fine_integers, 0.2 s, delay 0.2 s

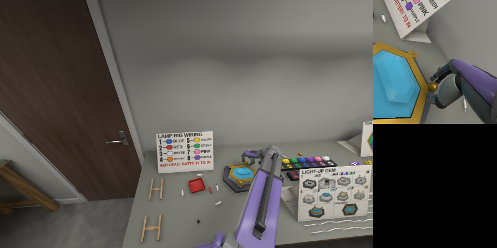R 529 -411 938, -1 -1 -100, 91 42 -1, 29, tips 15 26 122, 24 70 123, 6 69 123, -8 31 78, -18 32 70. Base. Camera 42 151 1703, 80 -17 -57, -21 -98 0
52903,-41087,93785,16874,26494,-177,2898,1501,2565,12199,2411,6984,12305,624,6941,12252,-819,3144,7798,-1800,3215,7012,0,0,0

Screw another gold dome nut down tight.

53008,-41235,93870,9566,29986,-74,2923,1513,2617,12198,2411,6992,12304,624,6947,12249,-825,3146,7799,-1745,3238,7040,-7,13,4
